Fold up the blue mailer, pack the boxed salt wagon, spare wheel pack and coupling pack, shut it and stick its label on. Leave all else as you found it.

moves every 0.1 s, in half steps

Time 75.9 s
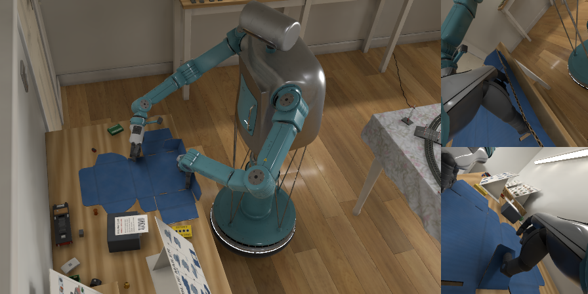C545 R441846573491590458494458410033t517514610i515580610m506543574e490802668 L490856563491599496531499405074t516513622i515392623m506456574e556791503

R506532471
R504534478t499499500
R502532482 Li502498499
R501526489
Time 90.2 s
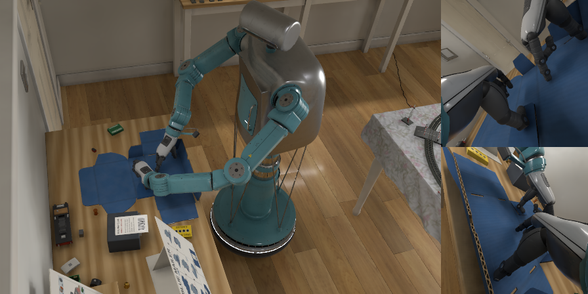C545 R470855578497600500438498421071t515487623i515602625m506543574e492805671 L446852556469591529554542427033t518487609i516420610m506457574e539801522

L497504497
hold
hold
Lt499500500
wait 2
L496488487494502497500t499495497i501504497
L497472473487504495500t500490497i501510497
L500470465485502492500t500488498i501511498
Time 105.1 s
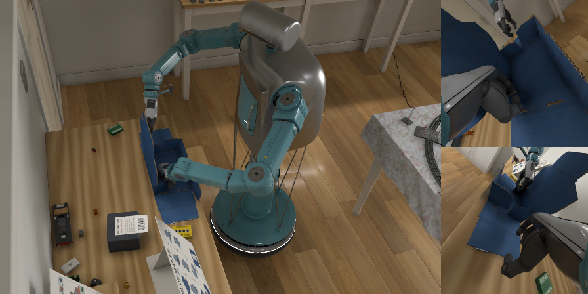C545 R452850626495600492498492400034t516513610i515580611m506543574e490791712 L472851547488599497562505422000t519463605i519448607m506455562e555786502

R497528497
R497554497
R499550499
R499532496
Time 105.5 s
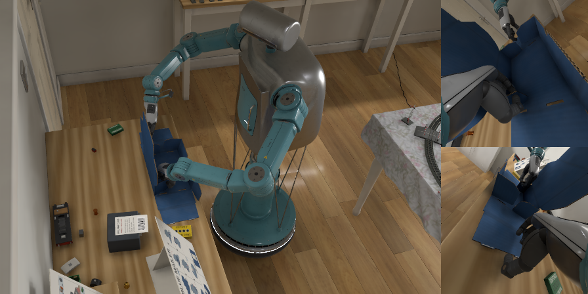C545 R452857626495600492498492400034t515513610i515580611m506543574e491795710 L472851547488599497562505422000t519463605i519448607m506455562e555786502

R500514492
R502506485
R504506480
R502504482
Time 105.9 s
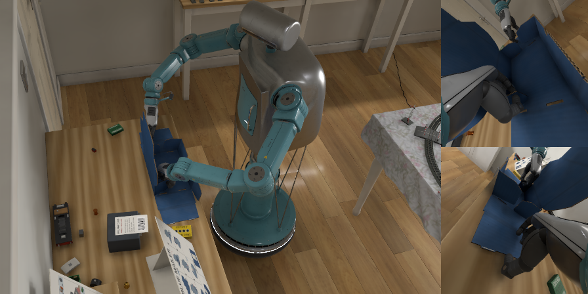C545 R452858623495600492498492400034t515513609i515580611m506543574e491796708 L472851547488599497562505422000t519463605i519448607m506455562e555786502

R502504487
R502504487
Rt501502500
Rt501503500
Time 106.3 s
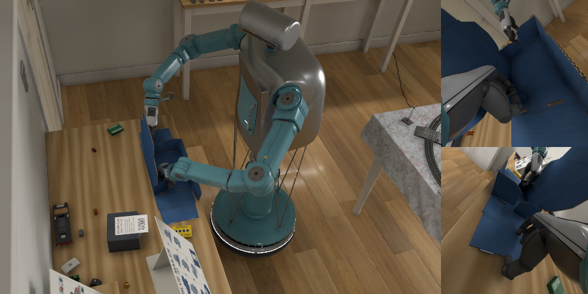C545 R453858623495600493498492400036t515511610i515580611m506543574e491796708 L472851547488599497562505422000t519463605i519448607m506455562e555786502

R502506490
Rt501504499
R502504490
R502498490t502505499
R502490487496500498500
R502482487t502505498
R504476486494500500500
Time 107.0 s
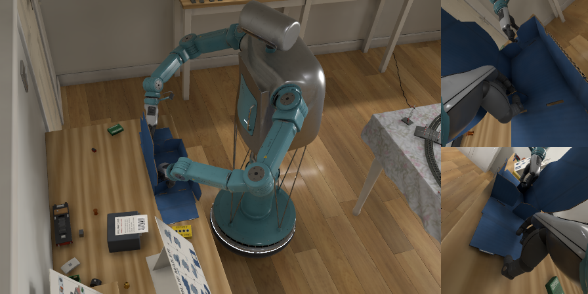C545 R453856623495600492498492400035t514511611i515580611m506543574e491795709 L472851547488599497562505422000t519463605i519448607m506455562e555786502

R505472482494500500500
R505470479493500498500t503506497
R501472486494500500500t500499500
R501476486
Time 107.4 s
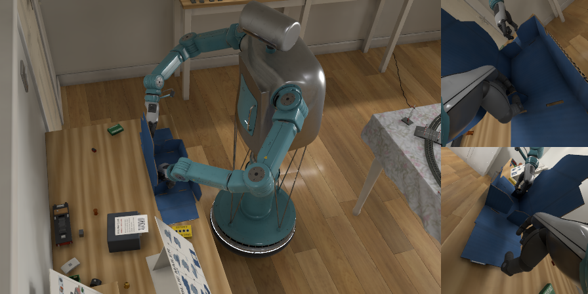C545 R454850619495599487498487401030t517517608i515580611m506543574e490794709 L473851547488599497562505422000t519463605i519449607m506454561e555786502

R501480483497500500500t499497502
R501484486496500498500t499498501
R492492518494500500500e503490519
R484504547
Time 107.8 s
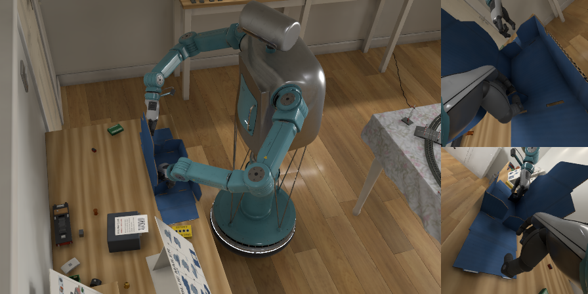C545 R454846619495599484498484401033t515514609i515580611m506543574e490793710 L472851547488599497562505422000t519463605i519449607m506454561e555786502

R484530547497500500500
R490552528
R495554510
R497542494
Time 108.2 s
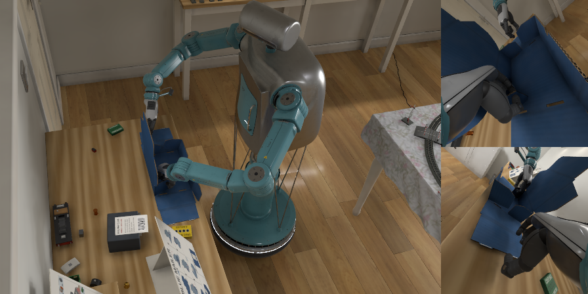C545 R452853626495598483498483402033t515513609i515580611m506543574e493796713 L472851547488599497562505422000t519463605i519449607m506454561e555786502

R501526480
R503510468
R504502469
R506502473
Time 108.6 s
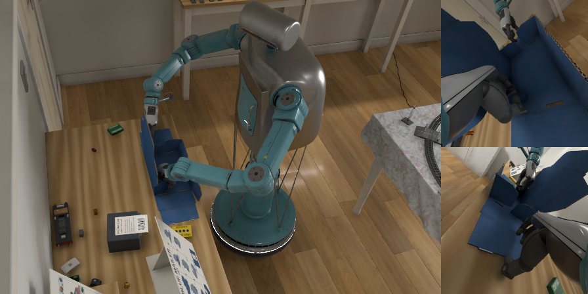C545 R452857622495598483498483401035t515512610i515580611m506543574e493797710 L472851547488599497562505422000t519463605i519449607m506454561e555786502

R505502476
Rt501503499
Rt502504499
Rt502505499
